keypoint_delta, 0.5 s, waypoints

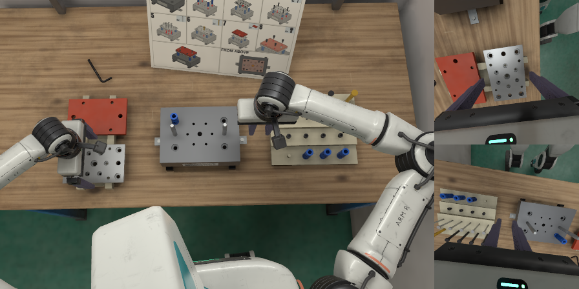R 113 937 278, 0 100 1, -100 0 -2, 30. L -342 1039 218, 0 100 0, 2 0 -100, 128. Base. Camera 1104, 1 97 25, 100 -1 0

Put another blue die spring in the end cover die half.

R650578466502501499502501499 L500500500500500500500500500
